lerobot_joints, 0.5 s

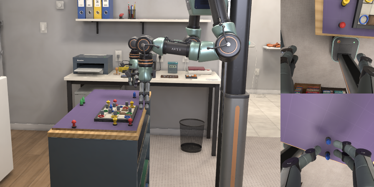R joints -4 6 99 4 -95 64, 403 -275 94, 1 -2 -100, 45 -89 3, 26, tips 0 -22 145, 12 21 147, -12 21 147. L joints -22 19 119 18 -96 99, 302 298 129, 0 0 -100, 0 -100 0, 126, tips 0 75 145, 12 -74 147, -12 -74 147. Torso joints 945. Base. Camera 218 1685 464, 7 -97 -21, -100 -8 1
{"right_j1.pos": -3.6, "right_j2.pos": 5.7, "right_j3.pos": 99.0, "right_j4.pos": 4.1, "right_j5.pos": -94.5, "right_j6.pos": 64.2, "right_grip.pos": 21, "right_thumb_x.pos": 0.0, "right_thumb_y.pos": -22.0, "right_thumb_z.pos": 145.4, "right_index_x.pos": 11.5, "right_index_y.pos": 21.0, "right_index_z.pos": 146.6, "right_middle_x.pos": -11.5, "right_middle_y.pos": 21.2, "right_middle_z.pos": 146.8, "left_j1.pos": -21.6, "left_j2.pos": 19.0, "left_j3.pos": 119.3, "left_j4.pos": 17.6, "left_j5.pos": -96.4, "left_j6.pos": 99.2, "left_grip.pos": 100, "left_thumb_x.pos": 0.0, "left_thumb_y.pos": 75.1, "left_thumb_z.pos": 145.4, "left_index_x.pos": 11.5, "left_index_y.pos": -74.1, "left_index_z.pos": 146.5, "left_middle_x.pos": -11.5, "left_middle_y.pos": -74.1, "left_middle_z.pos": 146.5, "t1.pos": 945.0, "forward.pos": 0.0, "left.pos": 0.0, "turn_left.pos": 0.0}

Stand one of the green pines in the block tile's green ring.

{"right_j1.pos": -3.3, "right_j2.pos": 4.6, "right_j3.pos": 99.0, "right_j4.pos": 2.7, "right_j5.pos": -94.9, "right_j6.pos": 64.0, "right_grip.pos": 21, "right_thumb_x.pos": 0.0, "right_thumb_y.pos": -22.3, "right_thumb_z.pos": 145.1, "right_index_x.pos": 11.5, "right_index_y.pos": 20.9, "right_index_z.pos": 146.7, "right_middle_x.pos": -11.5, "right_middle_y.pos": 21.7, "right_middle_z.pos": 147.1, "left_j1.pos": -21.4, "left_j2.pos": 20.4, "left_j3.pos": 118.6, "left_j4.pos": 19.2, "left_j5.pos": -95.6, "left_j6.pos": 99.7, "left_grip.pos": 100, "left_thumb_x.pos": 0.0, "left_thumb_y.pos": 75.2, "left_thumb_z.pos": 145.4, "left_index_x.pos": 11.5, "left_index_y.pos": -74.1, "left_index_z.pos": 146.5, "left_middle_x.pos": -11.5, "left_middle_y.pos": -74.1, "left_middle_z.pos": 146.5, "t1.pos": 945.0, "forward.pos": -20.9, "left.pos": -73.2, "turn_left.pos": -8.1}
